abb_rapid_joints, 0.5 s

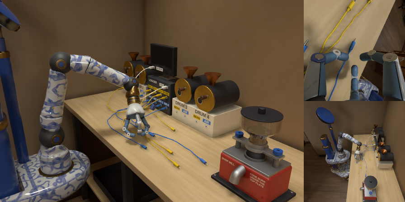R joints -8 8 -26 111 -38 69 169, 375 -245 46, -21 -58 -79, -95 -7 31, 30, tips 0 -23 132, 20 11 133, -19 12 132. Torso joints 277. Base. Camera -171 -1165 599, 52 78 -34, 83 -56 -1
MoveAbsJ [-8.3,8.2,-25.5,111.1,-37.6,68.6,169.3], vmax, fine, tool0;
g_MoveTo 29.9;
Set_thumb [0.0,-23.4,132.3];
Set_index [19.6,11.4,132.7];
Set_middle [-19.5,11.9,132.2];
Set_torso [276.9];
Set_base [0.0,0.0,0.0];

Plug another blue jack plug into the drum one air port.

MoveAbsJ [-8.0,8.5,-25.7,111.5,-37.7,67.7,169.4], vmax, fine, tool0;
Set_index [19.7,11.5,132.7];
Set_middle [-19.5,12.0,132.1];
Set_base [0.2,0.0,0.0];
